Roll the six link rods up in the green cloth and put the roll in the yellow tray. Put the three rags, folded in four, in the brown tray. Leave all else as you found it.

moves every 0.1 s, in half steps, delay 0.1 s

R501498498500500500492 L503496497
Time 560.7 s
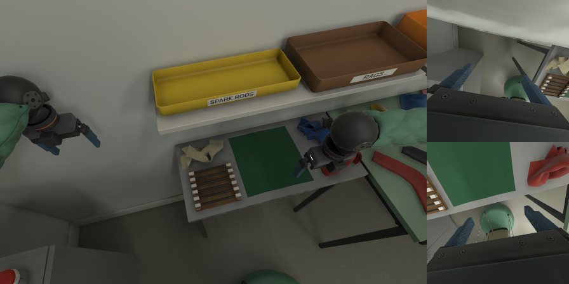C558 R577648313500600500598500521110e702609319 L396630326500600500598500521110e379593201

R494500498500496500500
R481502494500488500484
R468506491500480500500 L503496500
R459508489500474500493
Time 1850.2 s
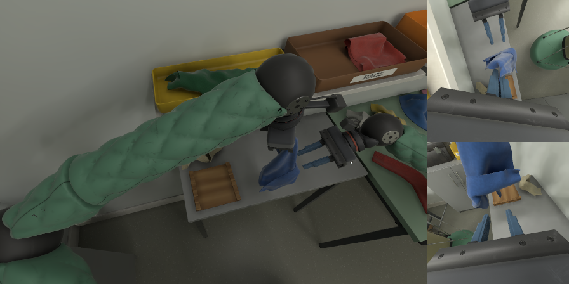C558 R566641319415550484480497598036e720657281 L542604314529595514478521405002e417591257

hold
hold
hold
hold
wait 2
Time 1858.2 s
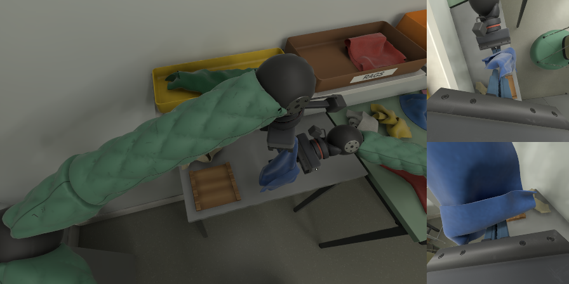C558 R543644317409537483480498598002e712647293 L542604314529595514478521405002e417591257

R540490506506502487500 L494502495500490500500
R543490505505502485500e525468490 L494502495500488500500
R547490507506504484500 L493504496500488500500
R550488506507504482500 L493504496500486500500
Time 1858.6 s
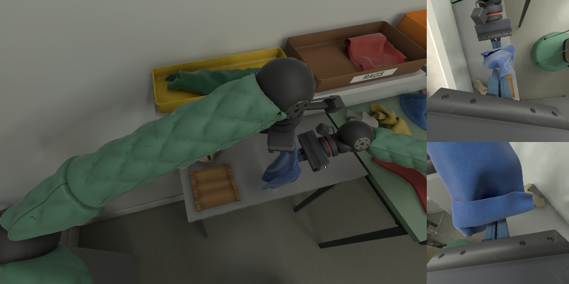C558 R550643318412545485481496598002e717641290 L541605313528595516485521403002e417591256

R549488505507504480500 L494504495500486500500
R546486505507504480500 L494504495500486500500
R543484505508504478500 L494506495501486498500
R539482504510504479500 L495508496501484498500
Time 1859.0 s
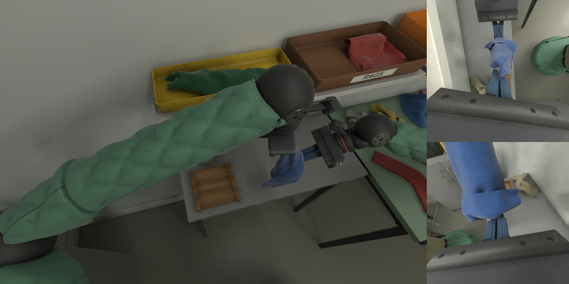C558 R562641320419558491484493599002e723632286 L540607313526595519495520402002e415591255

R540476503511504478500 L495512496503484500500
R538474501510504477500e504464501 L495514496503484500500
R536472502510504477500e502458504 L495516496503484500500
R533470502510504477500 L495516496503484500500e498504499
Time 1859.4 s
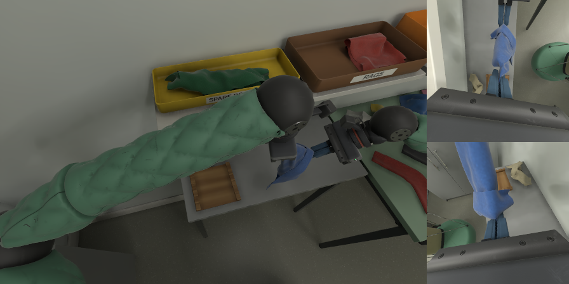C558 R570636321430571498486489598002e726623285 L540610313524594523507522403002e414591254

R531470501512504476500 L497516497503486500500e498502499
R527468499512504476500 L497512497503486500500
R521470500511504475500 L498514496503488500500
R517466502511504475500 L500514497503488500500
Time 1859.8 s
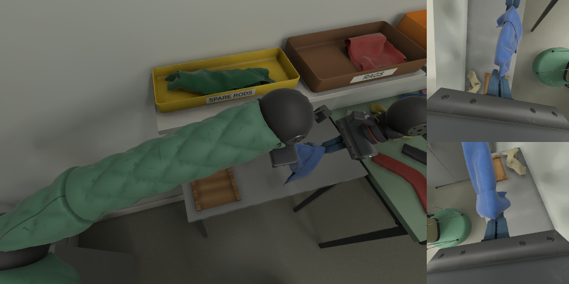C558 R576631321442581506486483598002e725615286 L539614312521594527516524404002e414591253

R513466500512504474500 L500514497502488501500
R511466499512504474500 L500514497502488501500
R513464498514504472500 L503512497500490500500
R513468498511504475500 L503510497501492498500
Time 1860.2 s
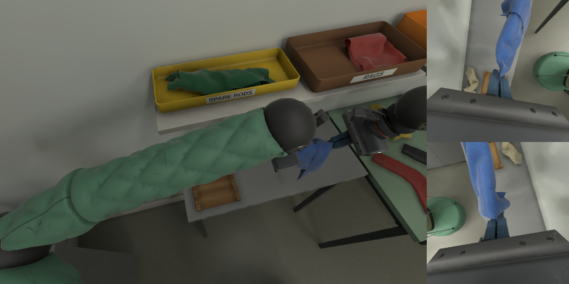C558 R580624322458590514485478596002e720608291 L540617312518594530524525406002e414591254

R508472499510504479500 L503508497503494500500
R506478500507502485500 L501506498502494501500
R503486497 L500502497500496500500
R501494498503500497500
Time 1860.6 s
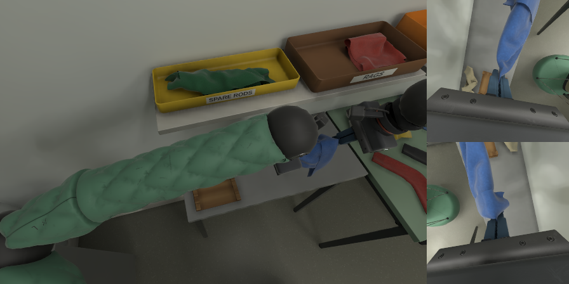C558 R582620322470593520484475595002e717603293 L540619312517594531528526407002e415591254

hold
hold
hold
hold
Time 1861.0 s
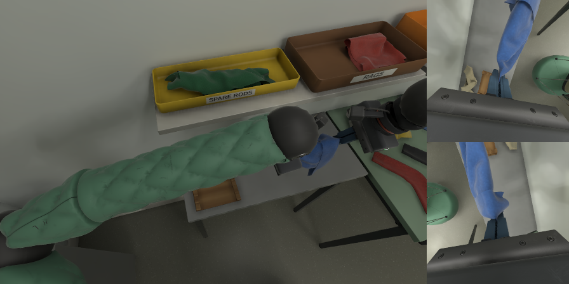C558 R582619322472594521484474595002e717603293 L540619312517594531528525408002e415591254

R497498497500500500500
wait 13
L500496497500500500510
L500496497500500500508
L498498499500500500509
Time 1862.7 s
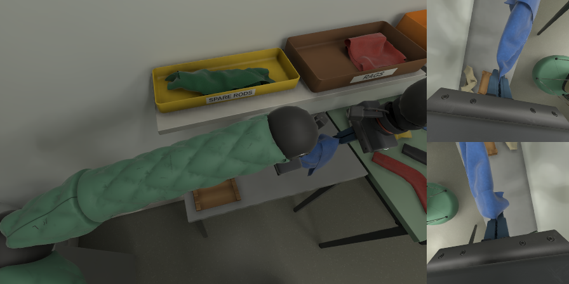C558 R582620322471594520484474595002e717603294 L540619312517594531528525407012e415591254

hold
hold
hold
R497496497 L498496496501500498504
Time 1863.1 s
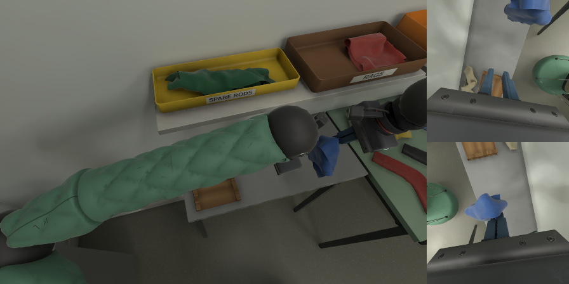C558 R582620322471594520484474595002e717603294 L540620313517594531528525407020e415591254

R497494497 L494496495
R497490497501500498500 L484498494500500494503
R495486496504500495500 L472498492501500490500
R493482496504500493500 L461498490502500486504
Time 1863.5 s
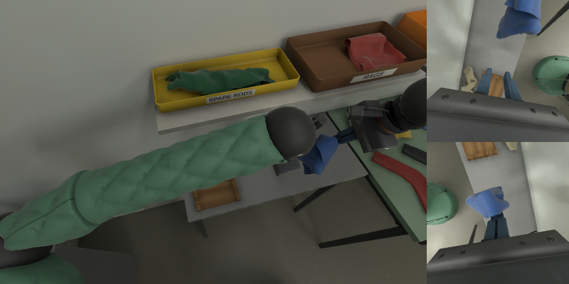C558 R582619322472594521484474595002e716602294 L538619312519593531529525408027e411594251

R491478498505502491500 L458498487503502481500
R491474498505502491500 L455498488503502479503
R494472498507500492500 L464498490501502477500
R494474498507500492500 L475496492503502479504e464536453
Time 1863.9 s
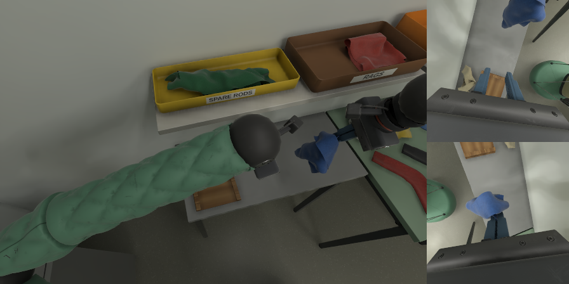C558 R580615322477594524483472595002e712599296 L531620310530590532531523408034e403600242

R496476499505500494500 L488502495503502479500e470536461
R497476497504500493500 L494504498503502479504e479534469
R498476499504500493500e481482510 L500514500501502477500
R497476500505500494500 L501520498501502477504
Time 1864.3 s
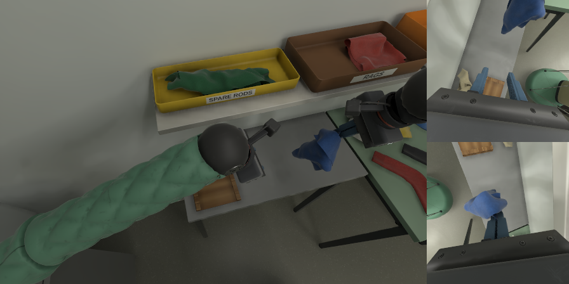C558 R579610322483595527481470593002e708594299 L527621310546583533533519408042e396608231

R497468500505500494500 L504524498503502476500
R498472499504500495500 L503530497504504474503
R498472499504502495500 L504532498504504474500
R498472499505502494500 L501536498504504474504
